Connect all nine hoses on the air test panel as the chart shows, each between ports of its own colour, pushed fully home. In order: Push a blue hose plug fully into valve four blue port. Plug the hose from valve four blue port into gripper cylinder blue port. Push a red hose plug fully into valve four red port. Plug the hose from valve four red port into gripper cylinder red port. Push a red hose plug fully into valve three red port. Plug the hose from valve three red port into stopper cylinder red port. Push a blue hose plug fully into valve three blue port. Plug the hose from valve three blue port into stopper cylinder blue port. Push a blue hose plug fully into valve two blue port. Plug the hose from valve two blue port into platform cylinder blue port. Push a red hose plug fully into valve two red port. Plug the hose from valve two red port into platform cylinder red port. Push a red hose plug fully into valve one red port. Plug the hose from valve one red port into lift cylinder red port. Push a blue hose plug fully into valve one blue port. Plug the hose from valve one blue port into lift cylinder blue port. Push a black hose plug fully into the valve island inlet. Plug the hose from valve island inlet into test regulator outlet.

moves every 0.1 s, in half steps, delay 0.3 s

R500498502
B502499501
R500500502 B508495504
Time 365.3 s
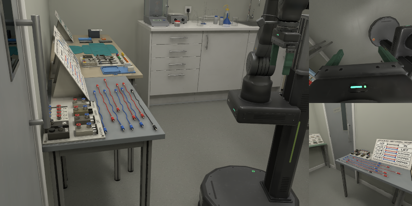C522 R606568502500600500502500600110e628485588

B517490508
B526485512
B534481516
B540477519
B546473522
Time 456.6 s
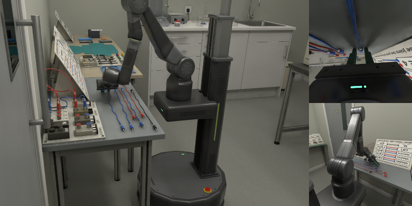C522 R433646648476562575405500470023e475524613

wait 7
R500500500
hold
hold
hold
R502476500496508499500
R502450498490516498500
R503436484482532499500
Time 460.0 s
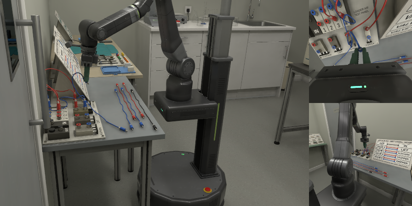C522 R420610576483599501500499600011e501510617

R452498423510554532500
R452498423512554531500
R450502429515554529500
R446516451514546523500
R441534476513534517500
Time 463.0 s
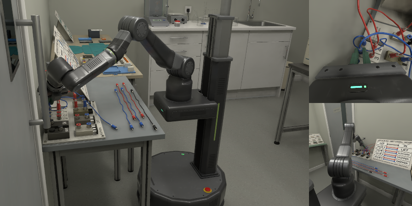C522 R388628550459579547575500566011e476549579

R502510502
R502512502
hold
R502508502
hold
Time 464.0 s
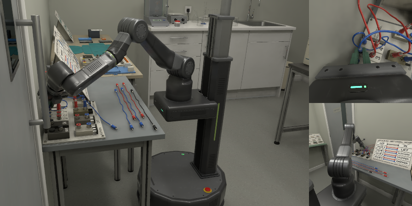C522 R388631550459578547575500566011e476551578

hold
R502524502
R502512502
R502502502
R501498504
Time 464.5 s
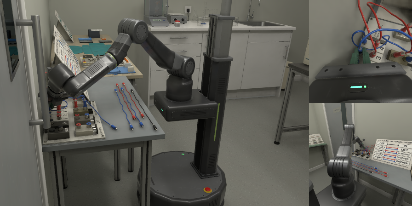C522 R388632550458577547575501566011e476552577

hold
hold
R502498502498500500512
hold
hold
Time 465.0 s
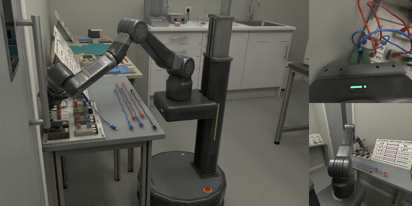C522 R388632550459578547575500566011e476551578

hold
hold
hold
R507488497
R517470485
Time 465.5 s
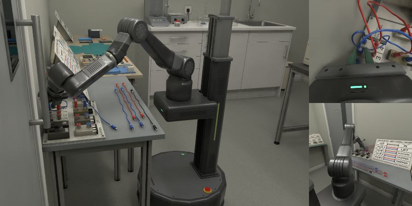C522 R388633550459579546575500566023e476550578

R528448473500500500500
R535434466
R542430473493502493500
R549428487479502482500
R561436502467502471500
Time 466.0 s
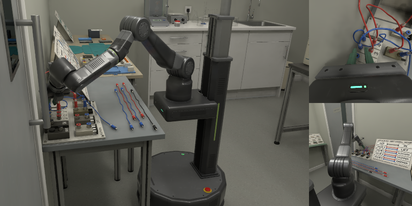C522 R392623545459579546575500566023e480547577

R573454510460500464500
R584476510457500461500
R592494510457502461500
R596504510455502459500
R598506511455502459500
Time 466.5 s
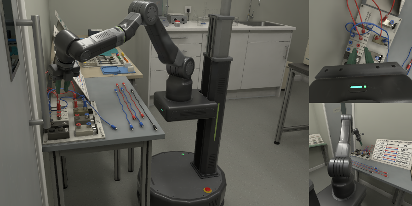C522 R410610544482596521575500566023e488529590

R598506511455502461500
R596510510455502461500
R584522510455502459500
R569540509455502459500
R557560511455502461500
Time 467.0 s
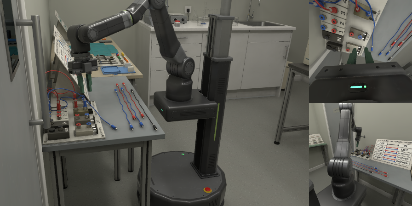C522 R432611545513598484576500565023e494518603

R547574511455502461500
R535570511460502466500
R523556508468502474500
R515536507479502484500
R509518504
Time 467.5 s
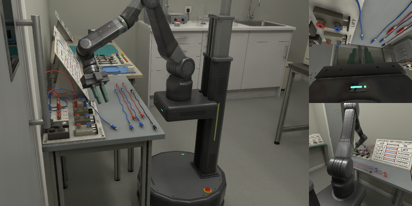C522 R449627547545571446577500563023e484520610

R506506503496500497500
hold
hold
hold
R513512486
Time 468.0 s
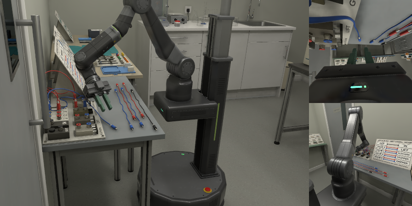C522 R451632548549562439578500563023e478524610

R526528472500498500500
R534538462
R532540461
R528538469
R520534479500498500500
R512528488
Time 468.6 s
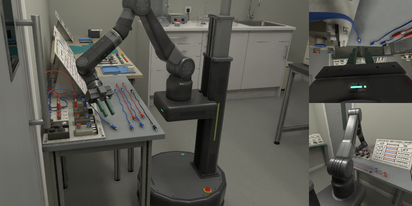C522 R456638542550562439577500564023e477527603

R507522493500500500500
R504512499
R502502500
hold
hold
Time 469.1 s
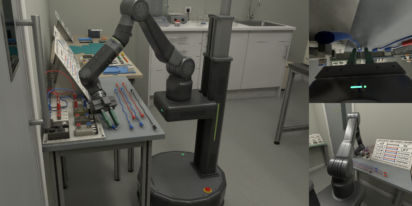C522 R460646537551562440577500564023e476532599

R502500502500500500477
hold
hold
hold
hold
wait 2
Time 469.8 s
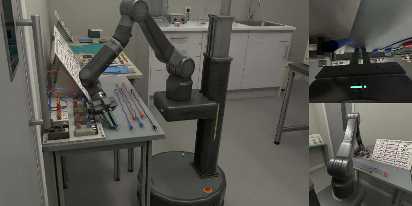C522 R460646537551562439577500564011e476532599

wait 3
R502476500506500503500
R499452504512498511500
R492434519524496523500
R484430540537494532500
R475432558543492539500
R464438572545492541500
R458442580545492543500
R458444580545492543500
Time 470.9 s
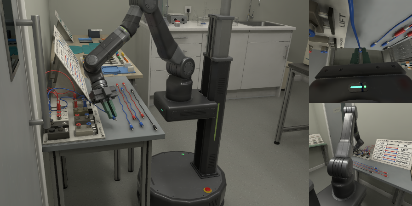C522 R457633542540580456575499566011e492518605

R454448579544492545500
R446456577542492545500
R437468575542492545500
R428474576542492547500
R424480575542492547500
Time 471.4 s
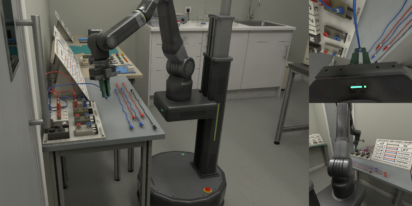C522 R446618562506600494570500572011e506509613

R425484573540492546500
R428500566535494541500
R436518557530494536500
R451538543520496524500
R468550530510496512500
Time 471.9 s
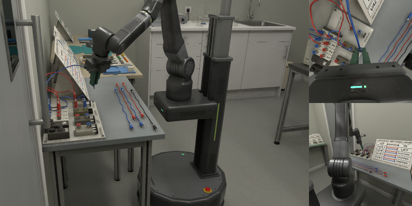C522 R427613581466590529565500576011e505509612

R480552521505498507500
R485548515503500505500
R492538509502500502500
R499526504
R502514502
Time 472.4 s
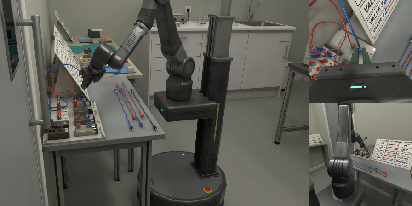C522 R417624590452579539563500578011e497515607

hold
R502500502
hold
hold
hold
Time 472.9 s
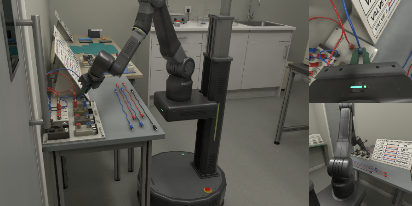C522 R416629591451578539563500578011e495517605

hold
R502504500
R502508500
R502512500
R502512500
R502512502
R502512502
hold
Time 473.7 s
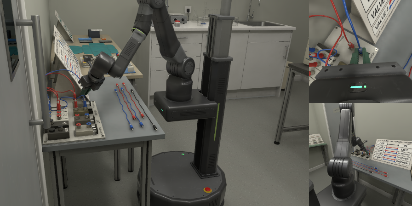C522 R416631590452578539563500578011e494517604

hold
hold
R502512502
R502522502
R502528502
R501532504
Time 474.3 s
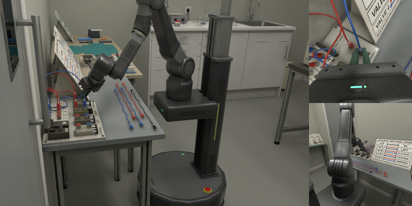C522 R416632590451578539562500578011e493518603

R502526502
R501524504
R501512504
R501500504
R501498504
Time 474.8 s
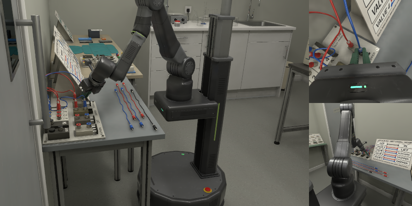C522 R416634590449576540562501578011e492519602

hold
hold
R504498503500500500512
hold
hold
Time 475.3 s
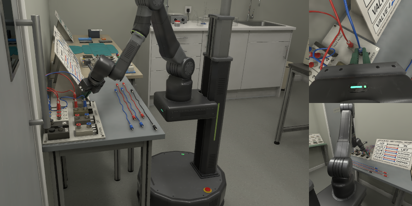C522 R416634590451578539562500578011e492519603

hold
R507486495
R521466486
R536444474
R544430470500498500500
R545430476495486493500
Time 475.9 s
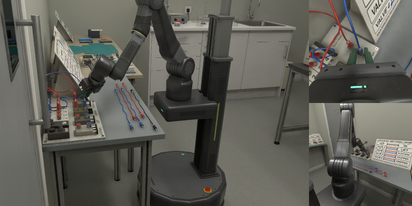C522 R417632590451578539562500578023e495517604

R541438490489466482500
R536448503485454473500
R532454512486448469500
R526466521488446467500
R518478532492446466500
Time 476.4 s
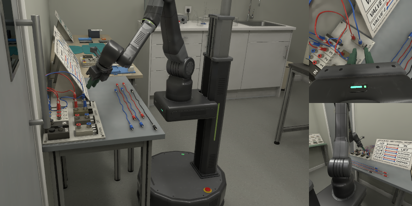C522 R428616584453584527548500587023e510507616

R512488541497446465500
R509496549499446465500
R508504553503446466500
R513512551506446467500
R517518548510446467500
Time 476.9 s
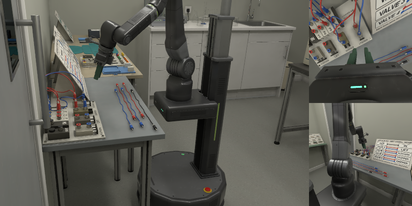C522 R434609592475597501501500600023e515502630

R519522549512446468500
R521526549516446469500
R522526547520446471500
R522526547521446474500
R521526549525446474500
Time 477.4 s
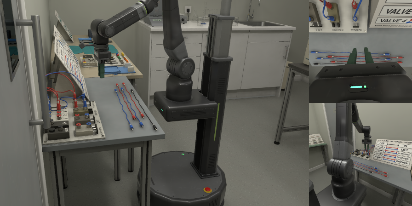C522 R437613603502600501458500591023e509504630

R521524549527446477500
R522524547528446481500
R521524549531446486500
R519524549533446488500
R519524549532446490500
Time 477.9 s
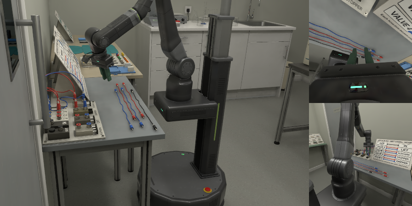C522 R443620617520593530416500555023e499508623

R519524549534446494500
R519524549533446496500
R518524546533448500500
R515520540530454504500
R512514531524464505500
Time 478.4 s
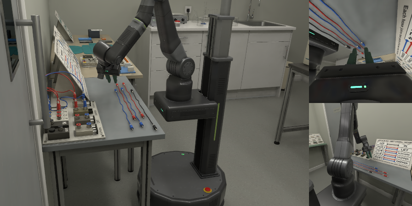C522 R448627630504577563400499508023e498511616

R508510520514476503500
R504504511506488501500
R503500507502496500500
hold
hold
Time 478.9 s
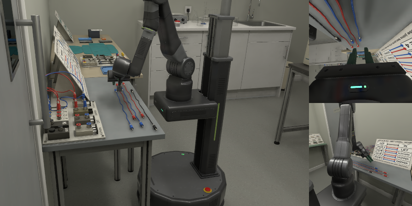C522 R451632638480562576403500474023e497513611

R500500500
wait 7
R497516518
R491530537
R486538550500502500500
R486540550
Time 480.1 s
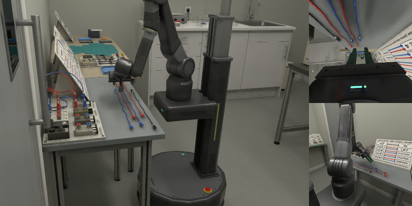C522 R451632639479562576404500474023e496513611

R490538541
R495534527
R497528518
R498524510
R501514506
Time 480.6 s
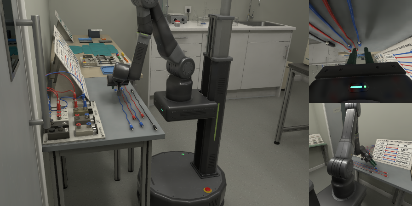C522 R448642650480562576403500475023e483519613

hold
hold
hold
hold
hold
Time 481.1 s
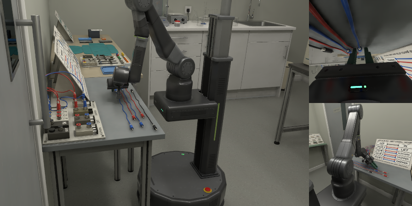C522 R447646652480562576403500474023e480522612

hold
R502504502498502502477
hold
hold
hold
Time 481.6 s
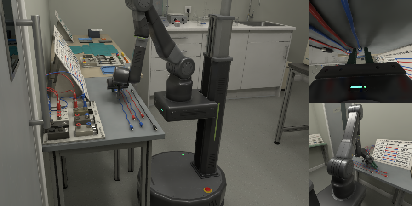C522 R447646652480562576403500475023e480522612

hold
R500500502500500500500
hold
hold
hold
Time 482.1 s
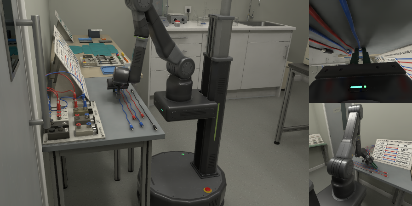C522 R447646652480562576403500475011e480522612

hold
R502476500496506499500
R500450498492514498500
R504434480482528499500
R506432456474542497500
R510438429470550498500
R511444412467552500500
R512448405467554504500
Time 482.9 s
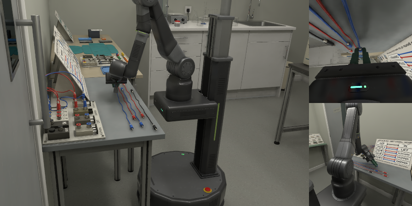C522 R447636649492569572401499490011e492512619

R510448404466554508500
R510446406468554510500
R508446406469554512500
R502452405470554517500
R492460405472552519500
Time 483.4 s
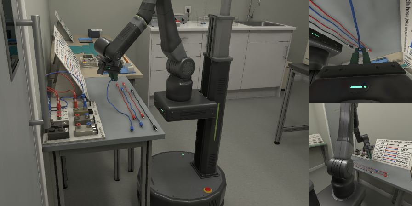C522 R449623628515586549405499532011e501508623

R477472408473552521500
R462482409475554524500
R450492409479554526500
R442496409482554529500
R440500409484554531500
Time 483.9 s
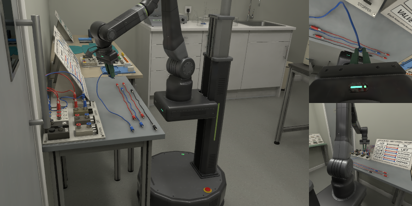C522 R446611601515598514435499576011e509504627

R440500409487552534500
R440498411491552535500
R440498411493554535500
R440498411496554534500
R440498411499552535500
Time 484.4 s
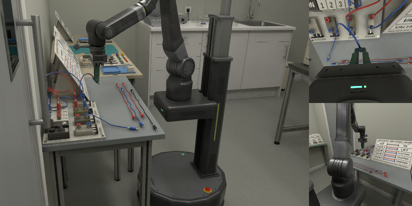C522 R431610577490599499478499598011e506507619

R439500413503552535500
R441500413507552536500
R439500415510552534500
R439506423512548531500
R440522452510538524500
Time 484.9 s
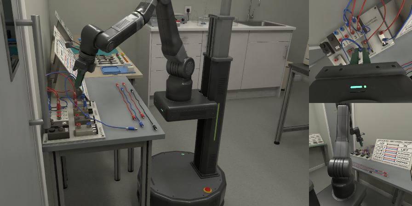C522 R415610554462592511527499596011e498518599

R443536481507526516500
R445542502506516509500
R450544507505510507500
R462544509503508507500
R470540508501506504500
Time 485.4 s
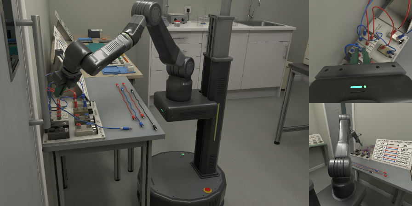C522 R400614540452581533557500582011e489535582

R485534505
R495524503
R502514502
hold
hold
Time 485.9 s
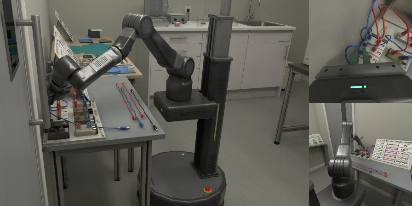C522 R390626542452578539563500578011e480547577

hold
R502498500
hold
hold
hold
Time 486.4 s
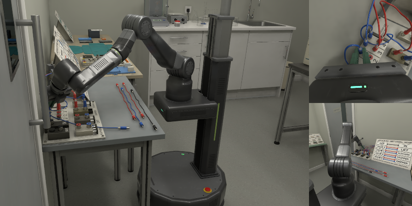C522 R390627542452578539563500578011e480547577

hold
hold
hold
R501496504
hold
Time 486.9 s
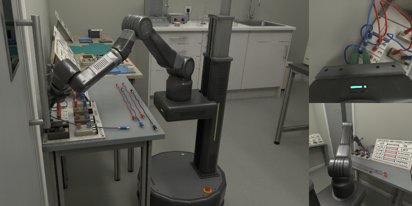C522 R390627541452578539563500578011e480547577

hold
hold
hold
hold
R502502500
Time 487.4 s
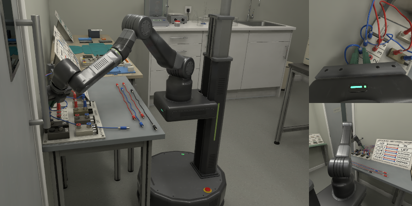C522 R390627542452578539563500578011e480547577

R500506500
R500510500
R500510502
R501512504
R502512502
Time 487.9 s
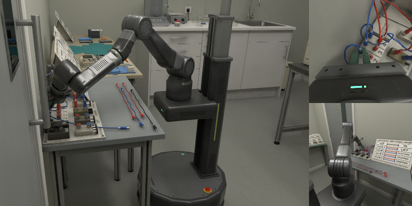C522 R390629541452578539563500578011e480548577

R502510502
hold
hold
R502514502
R504522503
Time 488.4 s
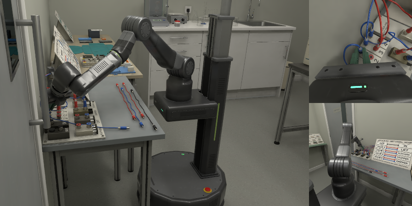C522 R390630541451578539563500578011e480548576

R504530503
R501534504
R501528504
R501524504
R501512504
